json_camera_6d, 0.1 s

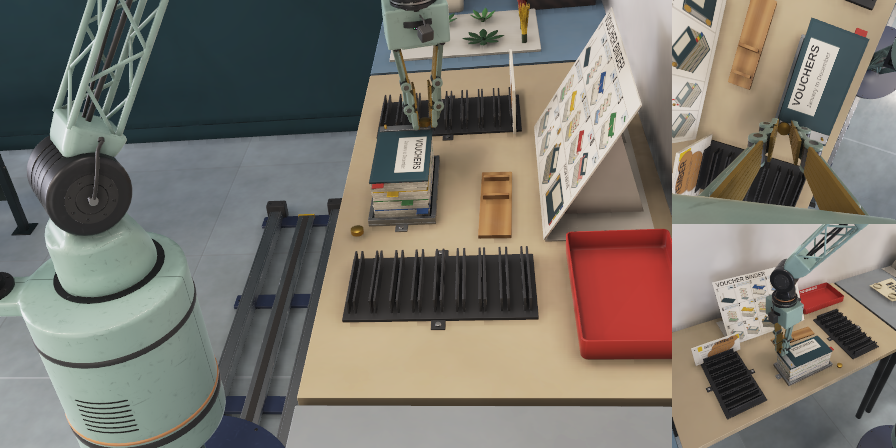R 177 -221 1749, 13 82 55, -99 14 4, 23. Camera 942, -13 -82 -56
{"arm": {"position": [0.177, -0.221, 1.749], "rotation": [0.044, 0.554, -0.832, -0.990, 0.136, 0.039], "gripper": 0.023}}

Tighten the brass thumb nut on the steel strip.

{"arm": {"position": [0.177, -0.221, 1.749], "rotation": [-0.323, 0.565, -0.759, -0.937, -0.077, 0.341], "gripper": 0.000}}
